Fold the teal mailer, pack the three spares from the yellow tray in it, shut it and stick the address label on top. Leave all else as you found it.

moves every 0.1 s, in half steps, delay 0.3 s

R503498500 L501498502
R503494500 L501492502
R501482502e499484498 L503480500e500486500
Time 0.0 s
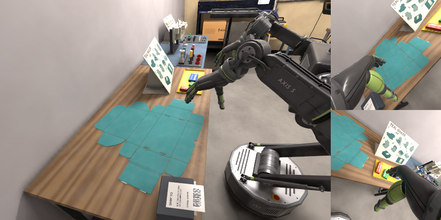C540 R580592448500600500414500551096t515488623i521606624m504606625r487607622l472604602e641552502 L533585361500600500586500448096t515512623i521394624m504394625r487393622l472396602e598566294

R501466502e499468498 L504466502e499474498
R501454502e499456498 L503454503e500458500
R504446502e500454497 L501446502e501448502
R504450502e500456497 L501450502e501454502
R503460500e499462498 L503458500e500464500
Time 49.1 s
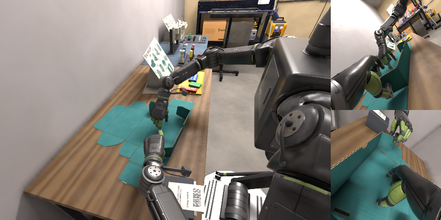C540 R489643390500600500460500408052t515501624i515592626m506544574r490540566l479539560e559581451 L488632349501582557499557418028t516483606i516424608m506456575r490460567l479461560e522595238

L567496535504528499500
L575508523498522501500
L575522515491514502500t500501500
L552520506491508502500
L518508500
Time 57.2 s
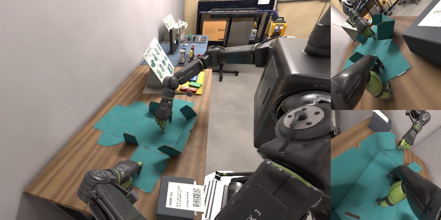C540 R494643389499600500459500409050t515502625i513590625m506544574r490540566l479539560e563580454 L463648319502600506462506408028t516483607i516423608m506456575r490460567l479461560e507590251

R509526498i504505500
L503504503t499501500
L504506507
L509506516
Ri504506500 L512506524
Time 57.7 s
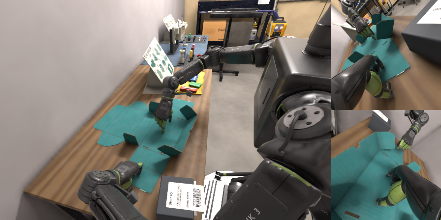C540 R494643389498600500459499409051t515502625i515591626m506544574r490540566l479539560e563580454 L463649319502600506461506408028t516483607i516423607m506456575r490460567l479461560e507590251

L510500521
R509528495i504507499 L507494515503502497500
R509528495 L506482510512502495500t500498499
Ri504509499 L506470510523500491500t500496499
Ri504510499 L506462510531500487500t500495498
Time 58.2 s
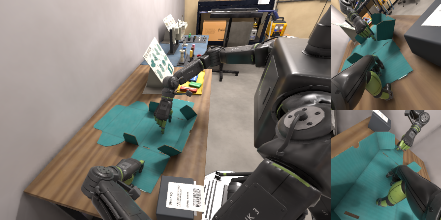C540 R494643389498600500459499409050t515502625i515590626m506544574r490540566l479539560e562580454 L464648321502600505461506408031t516486607i516423608m506456575r490460567l479461560e506590252

Ri504511499 L507456515534502484500
L511446522535502483500t500493497
Ri504512499 L515436527535502483500t500493497
Ri503513499 L513436528535500483500t499494497
L513440528535500483500
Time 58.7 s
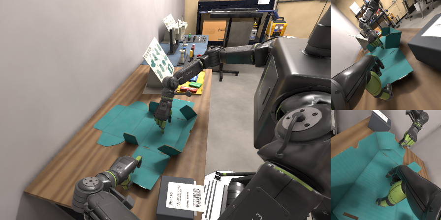C540 R494643389499600500459500409050t515502625i516589625m506544574r490540566l479539560e562580454 L464639322511595528463530412032t516486608i516423608m506456575r490460567l479461560e508591250

Ri503512499 L508460519525500489500e501504502
L505484509t500500499
Lt500502500
hold
L501496502502500499500t500503501
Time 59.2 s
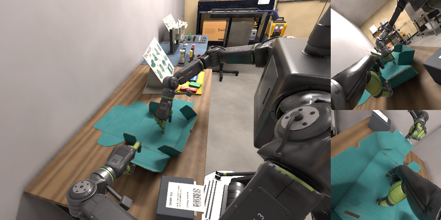C540 R494643389499600500459499409051t515502625i515592625m506544574r490540566l479539560e563580454 L467625329522583552468556424024t516479605i516423608m506456575r490460567l479461560e509593251

R510526494i503512499 L507482515512500495500t500503501
L516460531525500489500t500503501
R509524495i502512498 L523452549523500491500
L526452559513498494500
Ri501501499 L530458566506500498500
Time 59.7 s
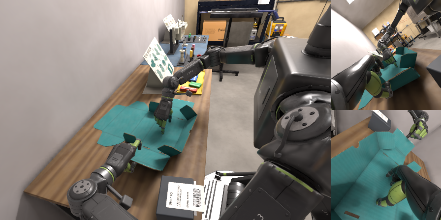C540 R494643389499600500459499409052t515502625i515593626m506544574r490540566l479539560e563580454 L469622332524578557469562428027t516482606i516423608m506456575r490460567l479461560e509594251

Ri500499500 L531460571504500499500t501501500
Ri500497501 L532470575504500499500e488504520
Rt502502500i500495501 L532480575t501500500
Ri500493501 L532492575
Rt502503500i500492502 L532504575
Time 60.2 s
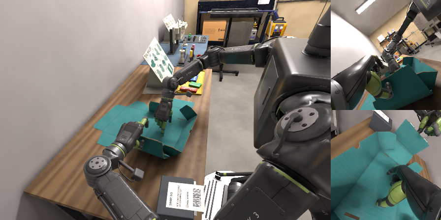C540 R495643388500600501460501408058t514500624i516602624m506544574r490540566l479539560e562580453 L476610349527571565472570434029t516484607i516423608m506456575r490460567l479461560e508597254

Rt503504500i500490502 L531520571
Ri500489502 L528536563
Ri500487502 L510520518498498501500t499500500e499504508
Ri500486502 L486486462494498502500
Rt502504501i500484502 L469472427491500505500
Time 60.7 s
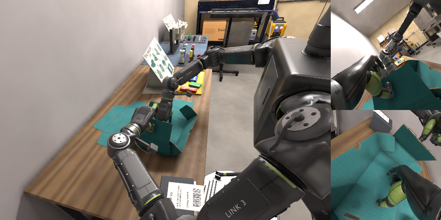C540 R495643388500600501460500408057t514500624i515600624m506544574r490540566l479539560e562580453 L484612369528571565472571435028t517483607i516423608m506456575r490460567l479461560e506601264

Rt502504501i501483502 L467484421488500505500
Ri501483502 L465500422484500506500
R506522508i501482502 L466510424482500507500e503466463
Ri501481502 L468520422481500508500e503468466
Rt501505501i501480502 L469526427479502510500t500499500i500503500e504474473
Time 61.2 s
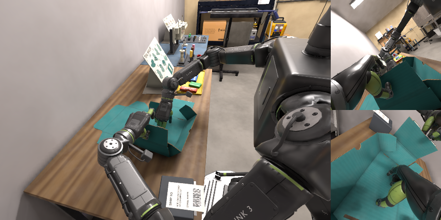C540 R494643387500600501460500408056t515500624i515598624m506544574r490540566l479539560e562580453 L479611356525577559471564429028t516483607i516423608m506456575r490460567l479461560e506596258

Ri501480502 L465496456476500512500t501495500i501505500e486468493
Ri502479502 L458448494475500514500i501505500
Rt500504500 L453436535475500514500t501495500i501505500
Ri502479501 L447454564475498516500
Ri502478501 L447480579475498516500
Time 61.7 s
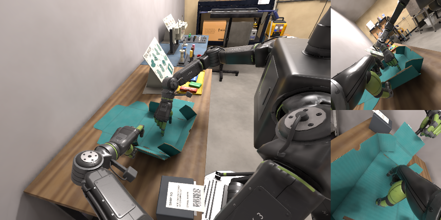C540 R494643387499600500460500408053t516501625i514596625m506544574r490540566l479539560e561581453 L469612338517589543466546418024t516481607i517427608m506456575r490460567l479461560e506588251

Ri502477501 L451504584476498515500t500499500
Rt499503500 L455530580477498517500
Ri502476500 L460552571477498517500t500503500i500501500
Ri502475500 L469570556477500517500t500499499i500504499m500500499r500500499l500500499e487494574
L475584542477500517500t500500499i500501500e495502559
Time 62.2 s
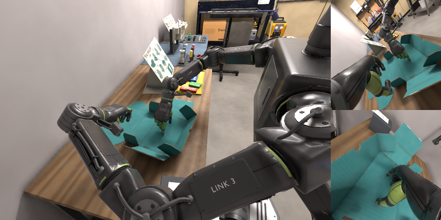C540 R494643387499600500460500408053t516502624i515596625m506544574r490540566l479539560e561581453 L454607355505597522462522410018t517477607i517430608m506456575r490460567l479461560e492580272

Rt499502500i502477500 L485562523485498513500t500496499i500503499
Ri502477500 L498528510t500498500i500498500
Rt498501500 L501502502500500503500m500500501
hold
hold
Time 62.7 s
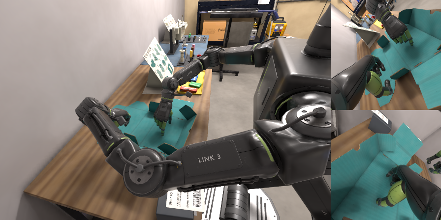C540 R494643387499600500460499408050t516503624i515593625m506544574r490540566l479539560e561581453 L446624366493600504461500408016t517476606i517433607m506456574r490460566l479461559e489579290

Rt499500501
L503500503
Rt500499501i503478501 L502500506
Rt500498500
Ri502481501
hold
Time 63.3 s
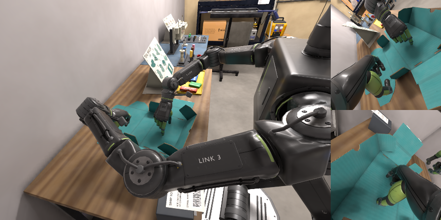C540 R494643387499600500460500408048t515504625i515590625m506544574r490540566l479539560e561581453 L447624366492600504461500408016t517475606i517431607m506456575r490460566l479461559e489579290

hold
R509524513i502481500 L503524503
R509522513t501500499i502482500 L505550506t500497499i500503499m500500499r500500499
L506560508t500500501i499500500r500500501
L506552508t500497499i500503499r500500499
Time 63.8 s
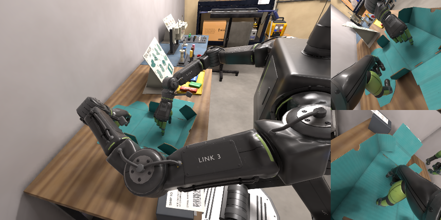C540 R494643387499600499460499408050t514502625i515590626m506544574r490540566l479539560e562581453 L447625366492600504461500408016t517475606i517431607m506456575r490460566l479461559e489579291

Ri502483500 L504532505t500501501i500500501r500500501
Lt500498499i500503499r500500499
Lt500501501i500500501m500500501r500500501l500500501
Lt501496500i501505500
Ri502483499
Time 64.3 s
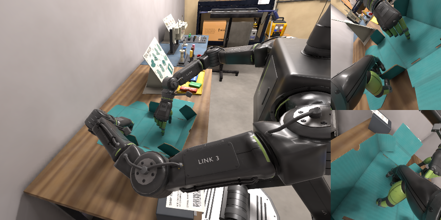C540 R494643387499600500460499408051t515502624i515591626m506544574r490540566l479539560e562581453 L447638367492600504461500408013t517473606i517433607m506456574r490460566l479461559e491585293

Li500505500
Lt500497500i500505500
R509520511i501483500 Li500505500
Lt500498500i501505500
Ri501484501 Lt500498500i501505500
Lt500497500i501505500
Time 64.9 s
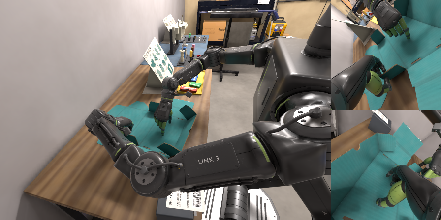C540 R494643387499600500460499408051t515502624i515592625m506544574r490540566l479539560e562581453 L447638367492600504461500408006t518469606i518438608m506457574r490460566l478461560e491585293

Lt500497500i500505500
Lt500496500i500505500
Ri502484501 Lt500501500i500501500
Lt501496497i501504497m500500498r500500498l501500499
Ri502484502 L506496500t501489493i502510492m500500497r500500497l501500497
